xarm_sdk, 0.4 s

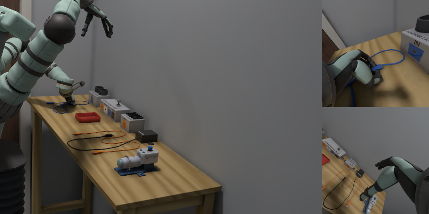R 456 -100 428, 0 0 -100, 100 0 0, 81, tips 13 -10 103, 18 89 104, 3 90 105. L 548 405 -2, 50 8 -86, 15 -99 0, 2, tips 15 -29 90, 15 -51 91, 6 -37 53. Base. Camera -113 -1581 614, 49 83 -27, 87 -49 9
right.set_servo_cartesian([456.4, -100.0, 427.8, -179.9, 0.2, 89.9])
right.set_gripper_position(850)
right.move_thumb(12.6, -10.3, 103.3)
right.move_index(17.8, 89.0, 104.3)
right.move_middle(3.4, 89.6, 105.3)
left.set_servo_cartesian([548.0, 405.4, -1.6, -179.9, -30.2, 8.3])
left.set_gripper_position(24)
left.move_thumb(15.3, -29.1, 89.9)
left.move_index(15.1, -50.7, 90.8)
left.move_middle(5.5, -37.3, 53.4)
base.move(0.0, 0.0, 0.0)

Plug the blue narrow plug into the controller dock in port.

right.set_servo_cartesian([456.5, -99.8, 427.8, -179.9, 0.2, 89.9])
left.set_servo_cartesian([556.9, 403.6, 22.0, -180.0, -30.5, 7.8])
left.set_gripper_position(0)
left.move_thumb(16.2, -40.2, 83.8)
left.move_index(17.3, -38.8, 84.8)
left.move_middle(5.6, -37.3, 53.3)
base.move(0.1, 0.0, 0.0)
